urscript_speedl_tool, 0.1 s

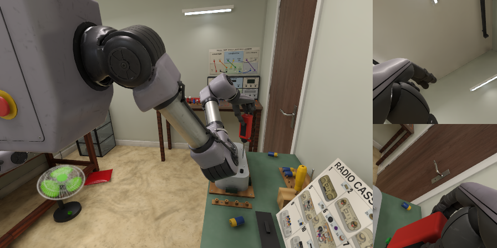R 254 288 785, 33 94 -8, 66 -17 73, 36, tips 15 21 124, 23 71 125, 5 72 126, -12 43 56, -28 40 51. L -545 209 721, 28 16 95, 2 98 -18, 96, tips 15 12 123, 26 -105 124, 5 -106 125, -16 -106 122, -40 -102 103. Base. Camera 590, -1 35 94, 100 4 0

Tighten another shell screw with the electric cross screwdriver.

speedl(in_tool([0.106, 0.178, -0.024, 0.03, 0.03, -0.04]), a=5) # right
rq_move(201) # right
set_thumb([0.000, 0.000, 0.000]) # right
set_index([0.000, 0.000, 0.000]) # right
set_middle([0.000, 0.000, 0.000]) # right
set_ring([0.000, 0.000, 0.000]) # right
set_little([0.000, 0.000, 0.000]) # right
speedl(in_tool([0.000, 0.000, 0.000, 0.00, 0.00, 0.00]), a=5) # left
rq_move(0) # left
set_thumb([0.000, 0.000, 0.000]) # left
set_index([0.000, 0.000, 0.000]) # left
set_middle([0.000, 0.000, 0.000]) # left
set_ring([0.000, 0.000, 0.000]) # left
set_little([0.000, 0.000, 0.000]) # left
set_base([0.000, 0.000, 0.00])
